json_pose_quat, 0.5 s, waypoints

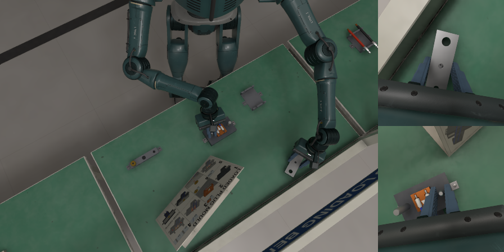R 518 6 56, 40 13 -91, 31 -95 0, 15. L 644 357 24, 28 -21 -94, -58 -82 1, 41. Base. Camera 806 -111 1117, -29 2 -96, 3 100 1
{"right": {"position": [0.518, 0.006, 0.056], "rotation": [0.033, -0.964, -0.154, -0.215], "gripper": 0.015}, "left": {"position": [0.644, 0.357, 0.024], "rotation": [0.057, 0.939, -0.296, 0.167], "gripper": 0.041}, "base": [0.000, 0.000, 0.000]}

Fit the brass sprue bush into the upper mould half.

{"right": {"position": [0.519, 0.005, 0.074], "rotation": [0.035, -0.964, -0.153, -0.216], "gripper": 0.020}, "left": {"position": [0.644, 0.354, 0.038], "rotation": [0.051, 0.945, -0.278, 0.167], "gripper": 0.031}, "base": [0.000, 0.000, -0.001]}
